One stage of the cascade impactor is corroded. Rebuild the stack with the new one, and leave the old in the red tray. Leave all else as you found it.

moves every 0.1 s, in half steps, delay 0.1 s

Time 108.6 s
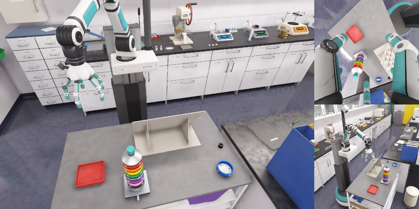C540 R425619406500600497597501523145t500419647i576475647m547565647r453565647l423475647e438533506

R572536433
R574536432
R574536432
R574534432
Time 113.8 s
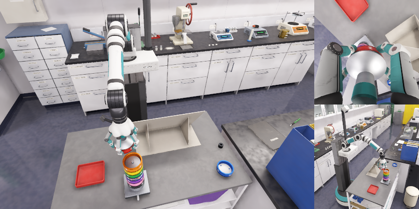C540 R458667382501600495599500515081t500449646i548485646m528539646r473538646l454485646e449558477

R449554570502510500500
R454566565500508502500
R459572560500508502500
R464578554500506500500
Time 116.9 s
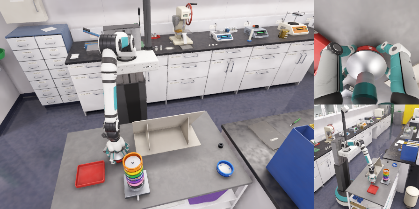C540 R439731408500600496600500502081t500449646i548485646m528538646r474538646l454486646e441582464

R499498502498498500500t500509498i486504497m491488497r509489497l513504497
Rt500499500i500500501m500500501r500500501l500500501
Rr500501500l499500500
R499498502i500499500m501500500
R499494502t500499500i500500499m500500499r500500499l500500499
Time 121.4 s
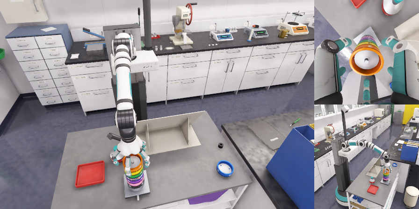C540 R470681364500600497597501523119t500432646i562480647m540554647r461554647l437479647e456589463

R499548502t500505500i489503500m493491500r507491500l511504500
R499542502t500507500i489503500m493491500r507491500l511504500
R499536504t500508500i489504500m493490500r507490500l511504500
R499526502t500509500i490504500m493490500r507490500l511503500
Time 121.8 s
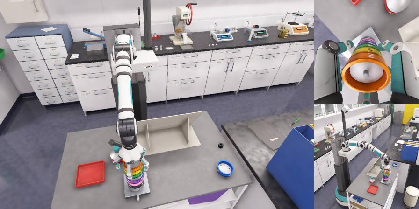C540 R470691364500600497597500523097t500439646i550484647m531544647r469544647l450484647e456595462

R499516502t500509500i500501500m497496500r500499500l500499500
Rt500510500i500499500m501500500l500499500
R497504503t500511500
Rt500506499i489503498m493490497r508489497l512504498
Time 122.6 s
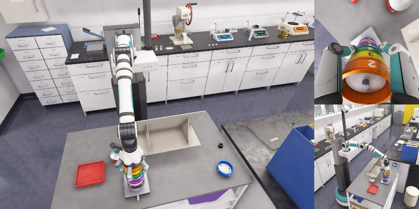C540 R470694364500600497597501523082t500450646i547485646m529539646r471539646l453484646e456597462

R497458503l545517477
R493440506498500499500i454516476r531461475
R480444519
R463454534
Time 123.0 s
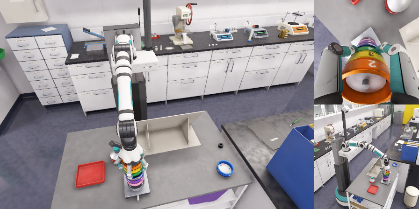C540 R469688365500600496597500523082t500451646i547485646m528540646r471539646l454484646e455587464

R444472549
R430484560
R425500570
R423504571
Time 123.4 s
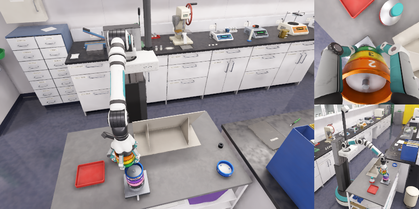C540 R457686376501600496597500523082t500451646i547485646m529539646r471539646l454485646e449571469

R421512571
R423516571i454517476m470460475l545517477
R425520570
R425522570
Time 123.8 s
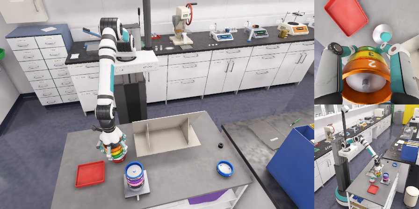C540 R440691391501600496597500523082t500451646i547485646m529540646r471539646l454485646e441563474

R425526570
R426528568
R427532565
R429536565
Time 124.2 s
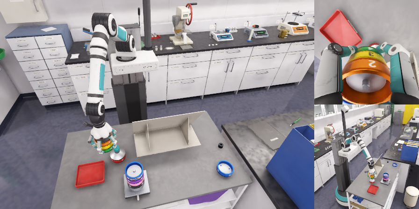C540 R423699405501600496597500523082t500451646i547486646m529540646r471540646l454485646e432561476

R432542566i454517476r532461475
R435544563
R442550556
R448552548
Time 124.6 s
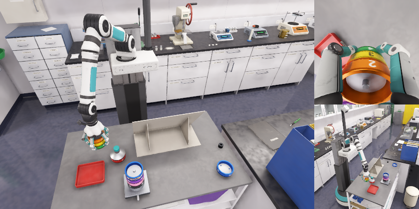C540 R409710418501600496597500523082t500451646i547486646m529540646r472540646l454485646e423564476

R464550538
R479542524
R490528511
R497514505t500532488i454518476m470460476l544517478
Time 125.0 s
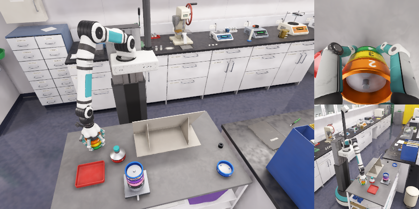C540 R401723424501600496597500523082t500451646i547486646m529540646r472540646l454485646e417572473

R501500504
hold
hold
hold
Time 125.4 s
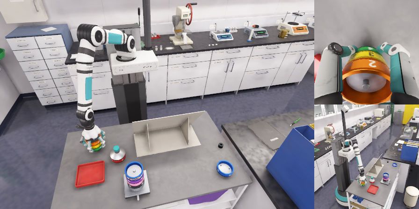C540 R401725425501600496597500523082t500451646i547486646m529540646r472540646l454485646e417573473

hold
hold
R502488501
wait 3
R500502502
R500512502
R500514502
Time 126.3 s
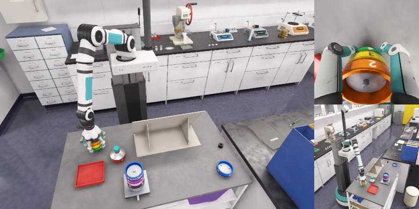C540 R401727425501600497597500523082t500451646i547486646m529540646r472540646l454485646e417575472

R500508502t500531489i454518476r532461476l543517479
R501506504
R500502502
hold
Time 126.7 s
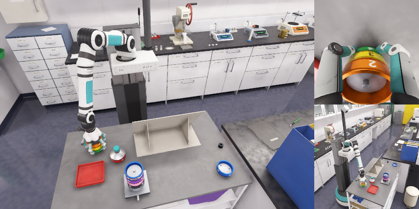C540 R401731425501600496597500523082t500451646i547486646m529540646r472540646l454485646e416577471

R500496502
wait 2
R500502502t500516496i474511492m483478492r518478492l524510493
R500498502t500501500i499500500m500500501r500500501l501500500
Rt500499500i500500501l499500500
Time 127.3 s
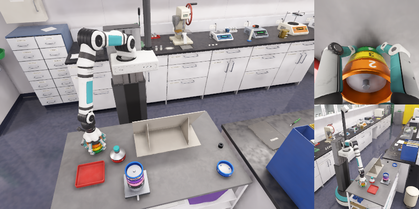C540 R401731424501600497597500523083t500451646i547486646m529540646r472541646l453485646e417578471

Ri501500500m500500499r500500499
Rt500499500m500500499
R500494502r500500499l499500500
R501480504t500496500i503499500m502503500r497503500l496499500
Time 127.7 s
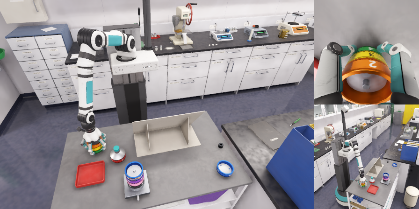C540 R401731424501600496597500523088t500449646i550486647m531543646r470542646l451485647e417577471

R501462504t500491500i508496500m505506500r494507500l491497500
R500436502t500488500i511495500m507509500r492509500l489496500
R500418502t500488500i511495500m507509500r493509500l488496500
R500412502t500490500i509496500m506508500r494508500l490496500
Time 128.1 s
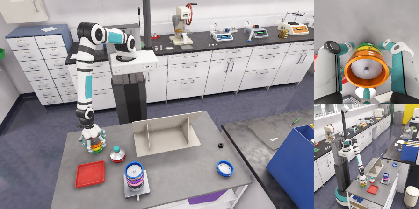C540 R401718424501600496597500523109t500437646i560481647m537550647r463550647l441481647e418567475

R502418500t500494500
R514434490
R528448479
R548458459
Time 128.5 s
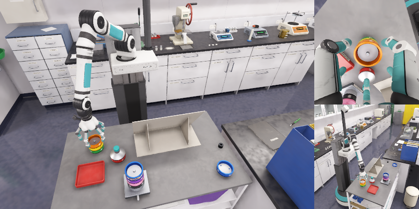C540 R404704422501600496597500523121t500431646i565479647m540555647r460555647l435479647e422558481

R565462445
R575466436
R578470433
R580472431
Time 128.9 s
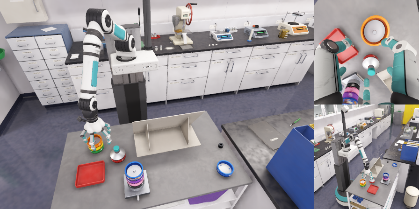C540 R420697409500600496597501523121t500431646i565479647m540555647r460555647l435479647e431558478

R580474431
R580476431
R580476431
R580474431
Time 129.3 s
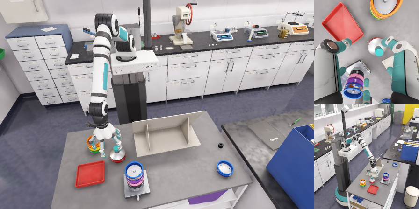C540 R437692393500600497597501523121t500431646i565479647m540555647r460555647l435479647e441563474

R580474431
R578476431
R578476431
R576480432
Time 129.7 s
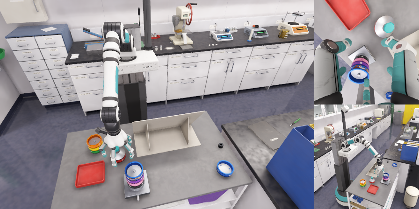C540 R455686378500600497597501523121t500431646i565479647m540555647r460555647l435479647e449573468

R573486437
R561496448
R546506460
R527514477
